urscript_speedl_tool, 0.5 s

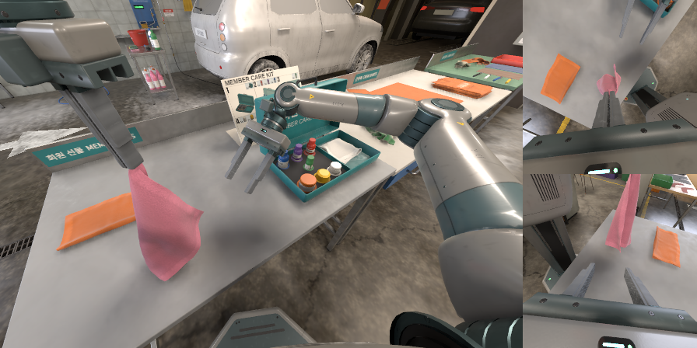R -61 358 328, -51 65 -57, -74 0 67, 70. L -209 178 213, 0 100 0, 95 0 -30, 2. Base. Head -7 45. Camera 1350, 0 71 71, 100 0 0

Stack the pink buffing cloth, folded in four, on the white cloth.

speedl(in_tool([0.030, 0.029, 0.069, -0.03, 0.21, 0.01]), a=5) # right
rq_move(139) # right
speedl(in_tool([0.000, 0.000, 0.000, 0.00, 0.00, 0.00]), a=5) # left
rq_move(249) # left
set_base([0.000, 0.000, 0.000])
set_head([0.00, 0.00])
